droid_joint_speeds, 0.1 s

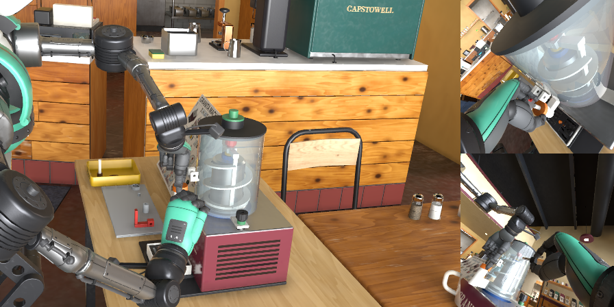R joints 32 76 -73 97 -139 -74 -156, 414 -231 273, 55 82 -14, 8 11 99, 2, tips 15 36 124, 16 60 125, 7 45 62, -10 43 56, -22 42 51. L joints 96 -2 -105 82 76 -107 151, 444 -38 230, 3 -1 -100, -38 -93 -1, 18, tips 15 -25 124, 15 -70 125, 7 -45 63, -10 -43 56, -22 -42 51. Torso joints 334. Base. Camera 117 -1238 790, 32 88 -36, 95 -32 8

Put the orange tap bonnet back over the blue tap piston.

[0.00, 0.00, 0.00, 0.00, 0.00, 0.00, 0.00, 1.00, 0.000, 0.000, 0.000, 0.000, 0.000, 0.000, 0.000, 0.000, 0.000, 0.000, 0.000, 0.000, 0.000, 0.000, 0.000, 0.00, 0.00, 0.00, 0.00, 0.00, 0.00, 0.00, 0.81, 0.000, 0.012, 0.011, 0.000, -0.022, 0.001, 0.000, 0.000, 0.000, 0.000, 0.000, 0.000, 0.000, 0.000, 0.000, 0.000, 0.000, 0.000, 0.00]
